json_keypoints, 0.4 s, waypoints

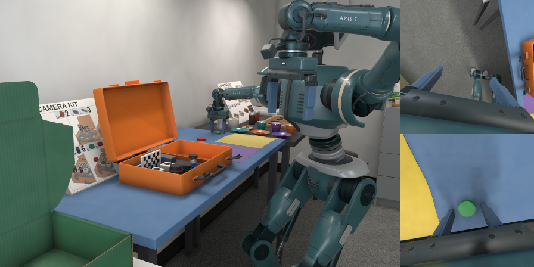R 34 -693 15, -1 0 -100, 58 -82 -1, 60. L 461 351 299, 0 0 -100, 0 -100 0, 110. Base. Camera 1009 965 417, -45 -87 -21, -89 46 1
{"right": {"points": [34.8, -693.7, 135.1, 10.4, -660.6, 15.5, 56.8, -726.0, 14.8]}, "left": {"points": [461.1, 351.4, 418.9, 461.1, 286.5, 298.8, 461.2, 416.5, 298.9]}, "base": [0.0, 0.0, 0.000]}

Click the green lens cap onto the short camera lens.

{"right": {"points": [34.8, -693.6, 132.4, 10.7, -660.2, 12.7, 56.5, -726.1, 12.0]}, "left": {"points": [461.3, 351.2, 418.4, 461.3, 286.3, 298.3, 461.4, 416.3, 298.4]}, "base": [0.2, 0.2, 0.000]}
